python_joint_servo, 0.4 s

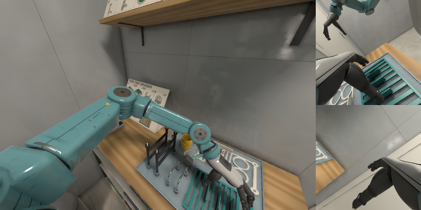R joints 41 75 -8 130 52 -75 39, 522 -375 232, 32 -10 -94, 95 2 32, 96, tips 15 -12 123, 24 105 124, 6 106 125. L joints 106 23 -109 99 124 -35 -34, 438 -42 80, -16 -13 -98, 0 99 -14, 96, tips 15 12 123, 24 -105 124, 6 -106 125. Torso joints 210. Base. Head 34 29. Camera 186 50 509, 73 48 -49, 55 -83 0
right.servo_j([0.711, 1.304, -0.143, 2.263, 0.901, -1.316, 0.678])
right.gripper.move(0.096)
right.move_thumb(0.015, -0.012, 0.123)
right.move_index(0.024, 0.105, 0.124)
right.move_middle(0.006, 0.106, 0.125)
left.servo_j([1.856, 0.409, -1.895, 1.722, 2.165, -0.604, -0.595])
left.gripper.move(0.096)
left.move_thumb(0.015, 0.012, 0.123)
left.move_index(0.024, -0.105, 0.124)
left.move_middle(0.006, -0.106, 0.125)
torso.move(0.210)
base.move(0.000, 0.000, 0.000)
head.move(0.588, 0.511)

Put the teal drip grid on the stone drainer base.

right.move_index(0.023, 0.106, 0.124)
left.servo_j([1.801, 0.403, -1.903, 1.697, 2.137, -0.587, -0.621])
left.move_index(0.023, -0.106, 0.124)
